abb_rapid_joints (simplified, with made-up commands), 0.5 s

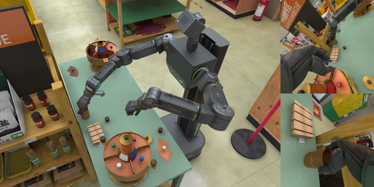R joints 73 20 -75 54 58 -48 -10, 726 -124 93, 22 -26 -94, 75 66 0, 52, tips 12 6 104, 20 70 105, 5 70 105, -8 35 47, -18 34 43. L joints 121 59 -106 107 108 -58 0, 513 194 312, 0 0 -100, -69 72 0, 10, tips 12 -28 104, 20 -51 105, 6 -51 105, -9 -34 56, -19 -34 49. Torso joints 666. Base. Camera 775 791 1170, -30 -61 -74, -90 44 1
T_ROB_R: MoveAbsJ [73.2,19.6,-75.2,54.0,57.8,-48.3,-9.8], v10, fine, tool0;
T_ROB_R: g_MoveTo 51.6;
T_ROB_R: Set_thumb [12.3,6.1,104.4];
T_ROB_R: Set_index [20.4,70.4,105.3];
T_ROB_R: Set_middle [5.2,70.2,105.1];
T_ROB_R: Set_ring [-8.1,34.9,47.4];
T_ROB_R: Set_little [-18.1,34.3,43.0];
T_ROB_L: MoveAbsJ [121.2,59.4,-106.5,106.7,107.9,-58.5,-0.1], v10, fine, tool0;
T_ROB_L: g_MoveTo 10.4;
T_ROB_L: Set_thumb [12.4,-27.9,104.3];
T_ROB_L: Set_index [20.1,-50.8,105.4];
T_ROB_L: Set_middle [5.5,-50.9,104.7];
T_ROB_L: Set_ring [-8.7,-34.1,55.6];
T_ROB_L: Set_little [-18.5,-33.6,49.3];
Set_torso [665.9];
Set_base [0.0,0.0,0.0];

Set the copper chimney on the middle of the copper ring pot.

T_ROB_R: MoveAbsJ [75.3,42.0,-71.9,81.1,61.3,-57.7,-6.0], v300, fine, tool0;
T_ROB_R: g_MoveTo 36.9;
T_ROB_R: Set_thumb [13.5,30.9,100.7];
T_ROB_R: Set_index [18.9,56.6,103.4];
T_ROB_R: Set_middle [5.0,58.4,102.2];
T_ROB_R: Set_ring [-9.1,35.9,46.4];
T_ROB_R: Set_little [-18.0,34.9,43.0];
T_ROB_L: g_MoveTo 10.5;
T_ROB_L: Set_thumb [12.5,-27.2,104.4];
T_ROB_L: Set_index [20.2,-51.2,105.4];
T_ROB_L: Set_middle [4.9,-50.6,104.6];
T_ROB_L: Set_ring [-8.7,-34.2,55.0];
T_ROB_L: Set_little [-18.1,-33.7,48.7];
Set_base [-0.1,0.2,0.0];
